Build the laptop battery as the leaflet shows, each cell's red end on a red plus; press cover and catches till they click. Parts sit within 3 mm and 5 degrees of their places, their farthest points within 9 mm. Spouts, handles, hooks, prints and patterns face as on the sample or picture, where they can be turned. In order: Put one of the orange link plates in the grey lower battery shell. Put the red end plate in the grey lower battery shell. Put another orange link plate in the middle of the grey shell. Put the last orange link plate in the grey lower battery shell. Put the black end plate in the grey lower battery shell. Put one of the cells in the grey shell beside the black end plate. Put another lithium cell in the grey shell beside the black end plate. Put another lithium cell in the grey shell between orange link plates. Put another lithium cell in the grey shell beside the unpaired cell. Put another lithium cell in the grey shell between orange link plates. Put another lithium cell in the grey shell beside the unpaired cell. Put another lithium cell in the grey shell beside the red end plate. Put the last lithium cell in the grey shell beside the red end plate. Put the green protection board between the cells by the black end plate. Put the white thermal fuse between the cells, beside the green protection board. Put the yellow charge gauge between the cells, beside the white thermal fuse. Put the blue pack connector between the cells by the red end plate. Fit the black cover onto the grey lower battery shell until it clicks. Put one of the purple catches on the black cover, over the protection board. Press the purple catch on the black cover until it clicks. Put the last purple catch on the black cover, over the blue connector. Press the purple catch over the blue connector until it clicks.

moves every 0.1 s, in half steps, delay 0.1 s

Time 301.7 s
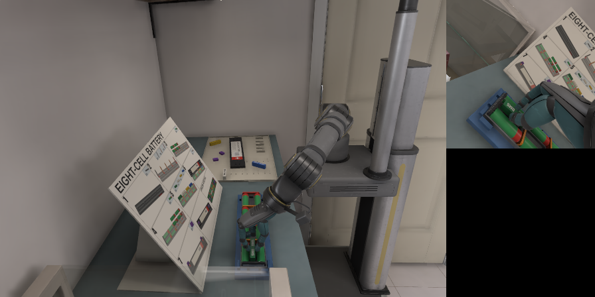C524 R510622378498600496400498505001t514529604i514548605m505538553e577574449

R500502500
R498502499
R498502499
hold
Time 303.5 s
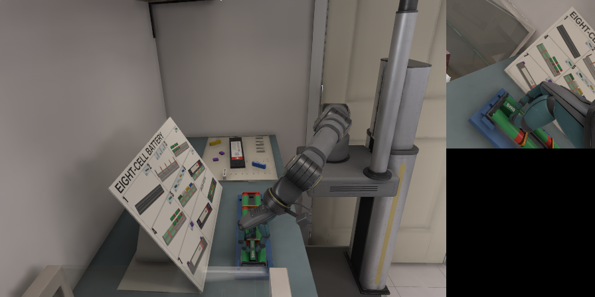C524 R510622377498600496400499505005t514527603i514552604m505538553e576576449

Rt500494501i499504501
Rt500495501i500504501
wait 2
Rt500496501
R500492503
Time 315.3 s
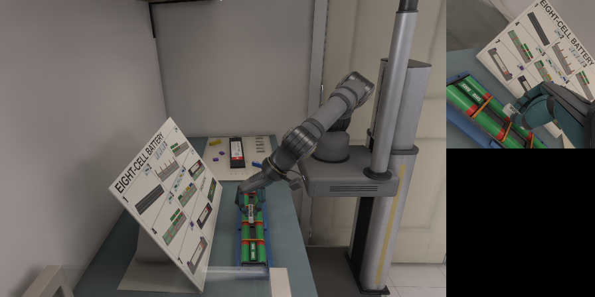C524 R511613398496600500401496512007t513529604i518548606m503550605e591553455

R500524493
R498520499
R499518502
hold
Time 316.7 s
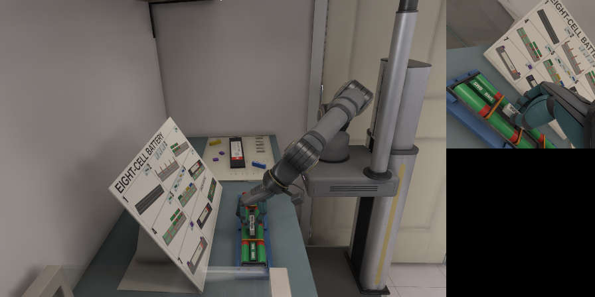C524 R511619395496600503401496512007t512529604i518548606m503550605e590558452

R497512500518500499500
R498510499513500500500
R499508502
R502506501
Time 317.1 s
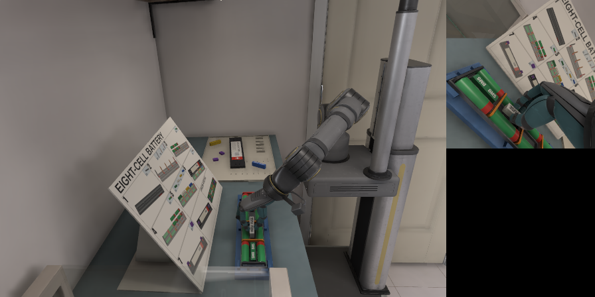C524 R511621395497599513401495511007t513529604i518548606m503550605e587564450

hold
R503506500
R501506498
R500506497501500498500
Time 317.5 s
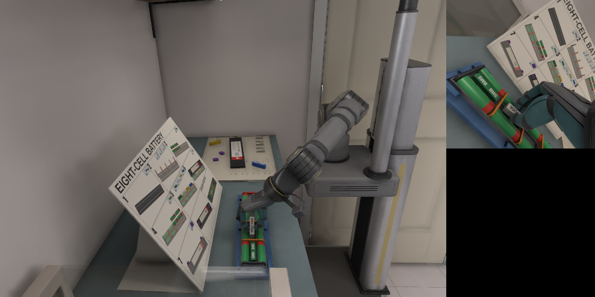C524 R511622395496599514401495511007t512529604i518548606m503549605e587564450

R498506499t502510497i499492496m500497499
hold
hold
hold
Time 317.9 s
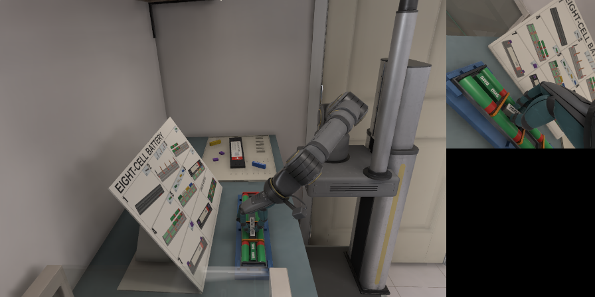C524 R511622394497599515401495511007t512529604i518548605m503549605e586565449

Rt502508498i500494498m500498499
Rt500503500i500498500m500499500
Rt500499500i500501500m500501500
R499502502t500498500i500501500m500501500
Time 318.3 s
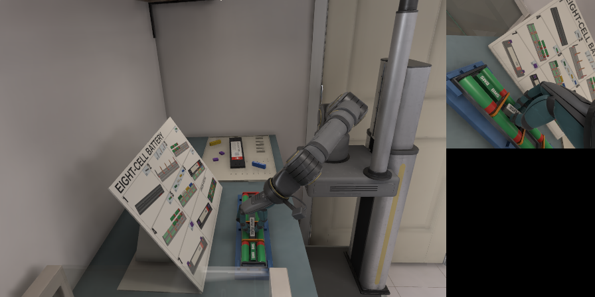C524 R511622394497599515401495511008t512529604i518549605m503550605e586565449

Rt500497500i500502500m500502500
Rt500496500i500503500m500502500
Rt500495500i500504500m500503500
hold
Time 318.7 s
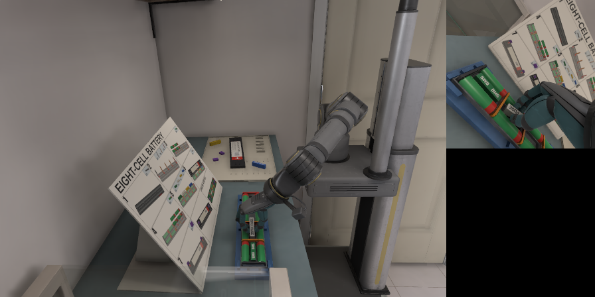C524 R511622394497599515401495511010t512528604i518550605m503552605e586566449

Rt500494501i500505500
Rt500494501
Rt500493501i500505501
R500500503
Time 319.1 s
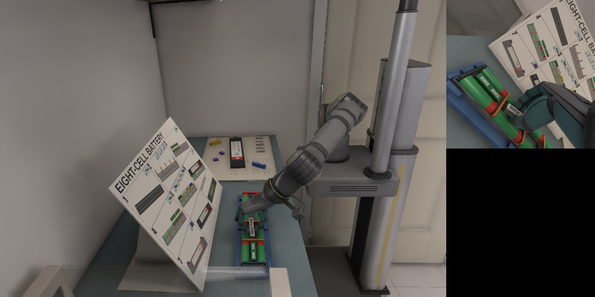C524 R511622394497599515401495511012t512528603i518551604m503554605e586566449

R500498503t501492502i500506502
Rt501492502
Rt501491502
Ri500505501
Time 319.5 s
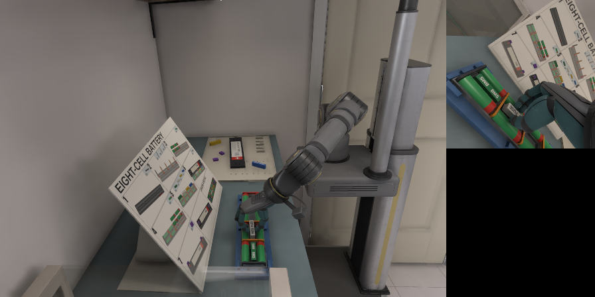C524 R511622394497599515401495511015t513526604i517553605m503554605e586565449

hold
Ri500503501
hold
Rt500494501i500499500
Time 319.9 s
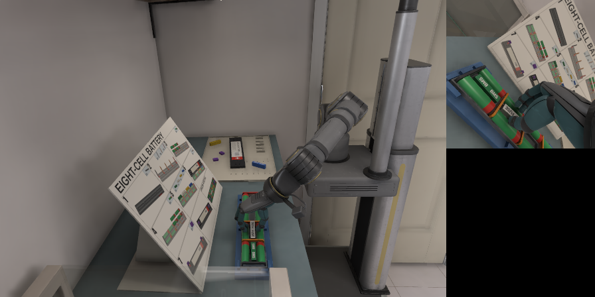C524 R511622394497599515401495511019t513524604i517557606m503554605e586565449

hold
Ri500499500
Ri500498500
hold
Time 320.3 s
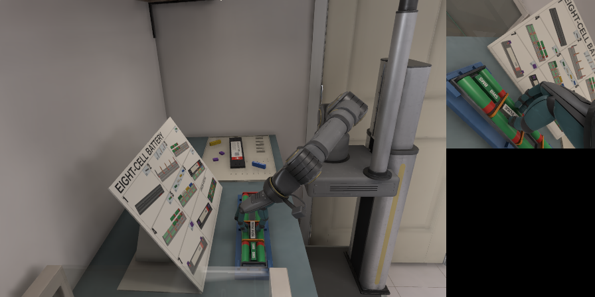C524 R511622394497599515401495511018t513524604i517556606m503554605e586565449

Ri500498500
Ri500498500
hold
Ri501499500
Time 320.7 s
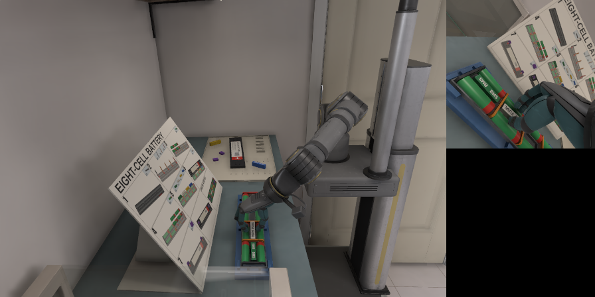C524 R511622394497599515401495511018t513523604i517553606m503554605e586565449

Rt500496502i501499499
R500506503498498499500
R501510506494490498500i500500499
R500514507491484496500
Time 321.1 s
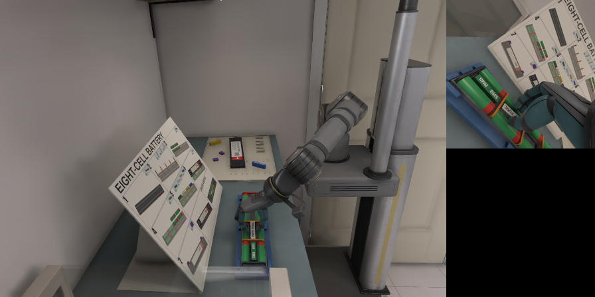C524 R511621394497599515401495511016t512524605i518552605m503554605e586565450

R502514507491486496500t499495500i499501500
hold
hold
R500510503t499492501
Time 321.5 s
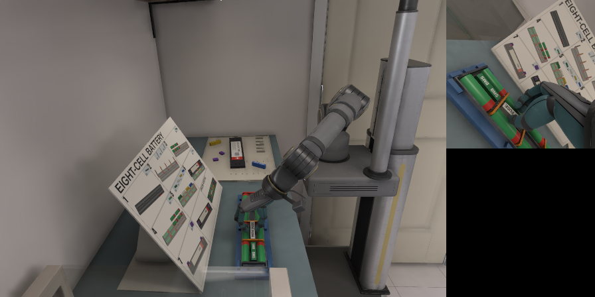C524 R511622395498600510400498504014t513527604i517552605m503554605e588560451

Ri500501501
Rt499491501
Rt499492501i501503501
Rt500501501i501498501m500495500
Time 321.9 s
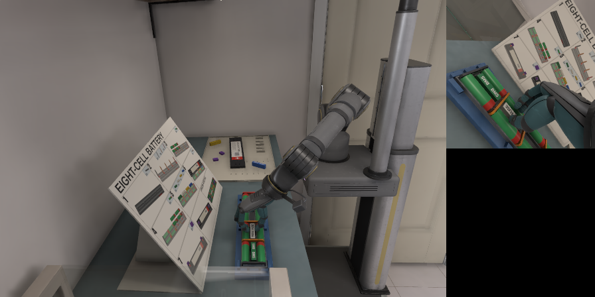C524 R511622395498600509400498504014t513526604i517551605m503554605e588560451

Ri501498501
R500512503t500502501i500497501m500495500
R500510503t500502501i500496500m500495500
Rt500497500i500501500m500495500
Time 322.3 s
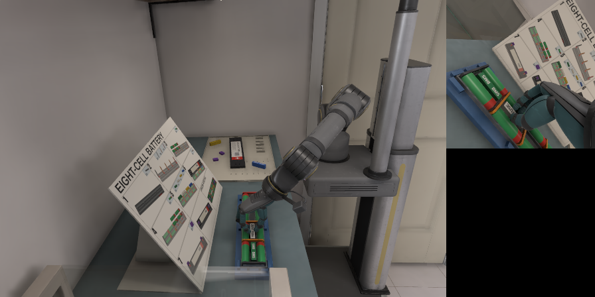C524 R511623395498600510400498504006t513530604i518548605m503549605e588560451

Rm500495500
Rt500501500i500498500m500499500
Rt500505499i500496499m501499499
R500502503t500507499i500495499
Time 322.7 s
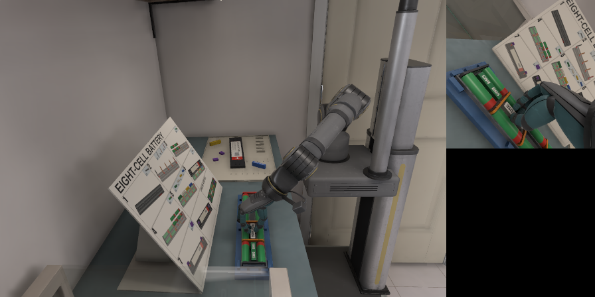C524 R511623395498600510400498504004t513530604i518547605m503546606e588560451

R500496503
R500488503
R500482503
R499480502m500498499
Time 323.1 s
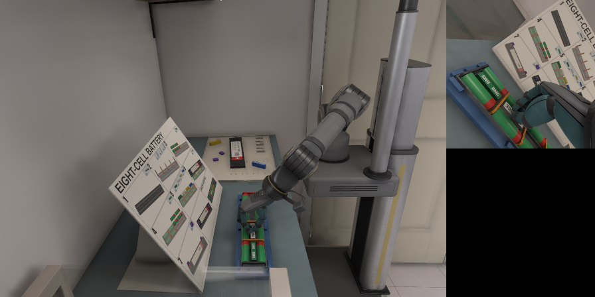C524 R511622395498600510400498504000t513534603i518544605m504546605e588560451

Rt501504499i499497499m500498499
R499492502t501505498i499496498m500498499
Rt500501501i500498501m500497501
hold
